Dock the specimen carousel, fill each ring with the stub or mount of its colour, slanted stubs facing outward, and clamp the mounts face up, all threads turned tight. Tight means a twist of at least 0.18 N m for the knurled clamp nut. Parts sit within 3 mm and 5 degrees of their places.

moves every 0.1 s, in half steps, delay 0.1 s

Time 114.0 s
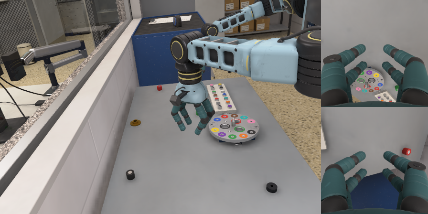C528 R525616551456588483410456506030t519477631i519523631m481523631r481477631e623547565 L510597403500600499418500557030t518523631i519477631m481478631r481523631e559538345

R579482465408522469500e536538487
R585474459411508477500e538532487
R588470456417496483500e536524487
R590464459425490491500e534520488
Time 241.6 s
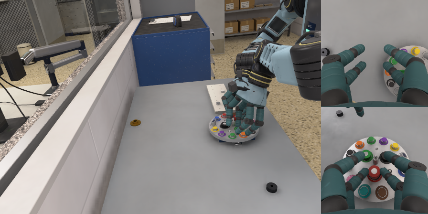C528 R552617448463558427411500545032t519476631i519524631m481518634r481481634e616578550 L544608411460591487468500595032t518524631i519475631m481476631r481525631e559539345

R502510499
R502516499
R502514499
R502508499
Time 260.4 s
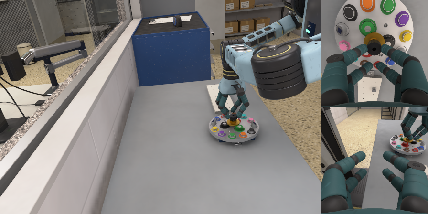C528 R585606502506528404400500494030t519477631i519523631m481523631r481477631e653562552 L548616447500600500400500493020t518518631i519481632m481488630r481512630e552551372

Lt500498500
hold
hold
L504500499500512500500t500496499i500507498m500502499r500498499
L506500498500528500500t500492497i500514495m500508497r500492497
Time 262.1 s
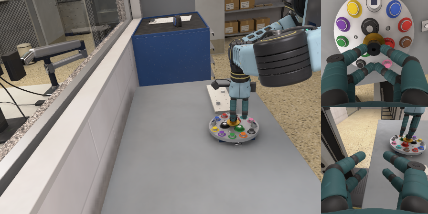C528 R585606502506527404400500494030t519477631i519523631m481523631r481477631e653562552 L553616441500600500538500592018t518516631i519481631m481494627r481506627e551543367

L488500483500634500500
L485500486500634500500
L481500490500636500500
L480500492500636500500t500489496i500519493m500505498r500495498
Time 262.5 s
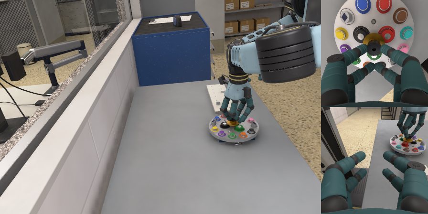C528 R585606502506528404400500494030t519477631i519523631m481523631r481477631e653562552 L550616439500600500593500536018t518516631i519482631m481494627r481506628e552541365

L480500497500636500500i500518493
L482500502500636500500m500504498r500496498
L481500507500636500500t500490496i500517493
L484500510500636500500
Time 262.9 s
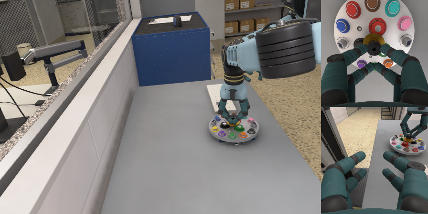C528 R585606502506528404400500494030t519477631i519523631m481523631r481477631e653562552 L547616439500600500591500457019t518517631i519482631m481494628r481507628e551539365

L486500514500636500500m500504498
L490500514500628500500t500489496i500518493m500505497r500495497
L495500510500590500500t500487496i500520492m500507497r500493497
L499500504500548500500t500486495i500521491m500508496r500492496
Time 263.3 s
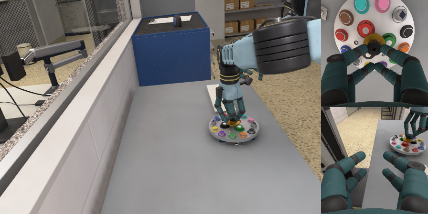C528 R585606502506528404400500494030t519477631i519523631m481523631r481477631e653562552 L544617441500600500535500406019t519517631i519482631m481494627r481507628e551538368

Li500522491m500509496r500491496
Lm500508496
Lt500487495i500521491r500492496
hold
L501500497501494502500t500494498i500511497m500504499r500496499
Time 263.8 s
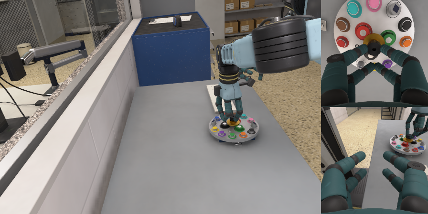C528 R585606502506527404400500494030t519477631i519523631m481523631r481477631e653562552 L544617442501600500522500402018t519517631i519482631m481494627r481506627e551538369

L502500495501484502500t500500501i500501500m500501500r500499500
L503500490500460500500t500502500i500498500m500498500r500502500
L506500487500428500500t500504500i500496500m500496500r500504500e501496491
L509500484500398500500t500507499i500494499m500489501r500510501
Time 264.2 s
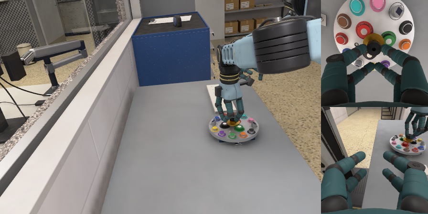C528 R585606502506527404400500494030t519477631i519523631m481523631r481477631e653562552 L544617441500600500536500407022t519518632i519480632m481493628r481508628e551538368

L515498484500378500500i500494499m500487502r500512502
L518498485500368500500t500503500i500498500m500488503r500511503
L521498488500364500500i500501500m500492502r500508502
L523500492500362500500t500499500m500495501r500505501
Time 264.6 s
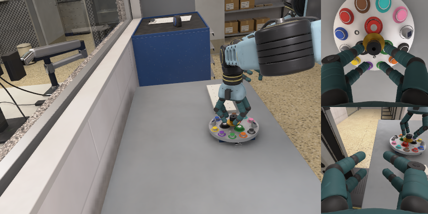C528 R585606502506528404400500494030t519477631i519523631m481523631r481477631e653562552 L546617438500600500589500453033t519524631i519475631m481481630r481519630e551538366

L524500496500362500500
L522500501500362500500r500502500
L521500505500362500500
L520500510500364500500
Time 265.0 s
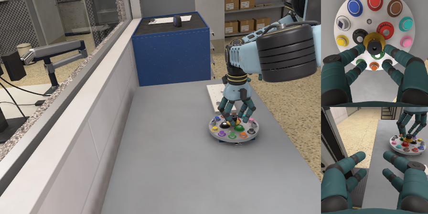C528 R585606502506528404400500494030t519477631i519523631m481523631r481477631e653562552 L550617438500600500594500533030t519523631i519477631m481477631r481523631e552540365

L517500513500364500500
L514498516500362500500e498510513
L511500519500362500500e498510518
L507500521500362500500e499514520
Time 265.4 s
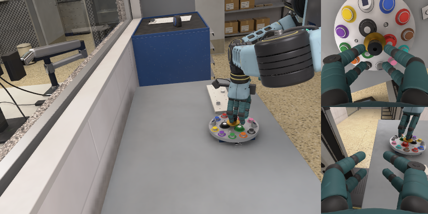C528 R585606502506528404400500494030t519477631i519523631m481523631r481477631e653562552 L553617441500600500540500592030t519523631i519477631m481477631r481523631e552543366

L503500520500362500500e500522519
L499500520500362500500
L494500519500362500500
L489500517500362500500
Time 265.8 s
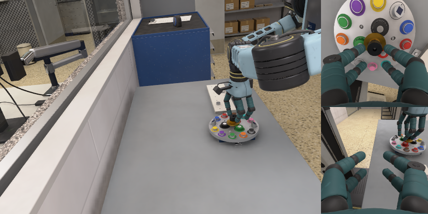C528 R585606502506528404400500494030t519477631i519523631m481523631r481477631e653562552 L553617445500600500460500592030t519523631i519477631m481477631r481523631e552546369

L486498514500362500500
L483500511498364501500
L480500505498364501500
L479500501501362502500
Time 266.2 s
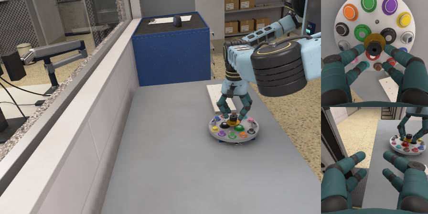C528 R585606502506528404400500494030t519477631i519523631m481523631r481477631e653562552 L550617447501600500406501533030t519523631i519477631m481477631r481523631e552550371

L480498497501362502500
L480498492501362502500
L483500489500362500500
L484500485500362500500
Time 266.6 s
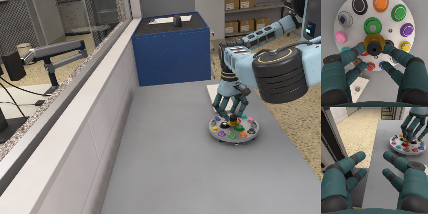C528 R585606502506528404400500494030t519477631i519523631m481523631r481477631e653562552 L546617447500600500412500453030t519523631i519477631m481477631r481523631e553553371

L487500481500364500500e506514487
L492500484500388500500
L496500489500430500500
hold
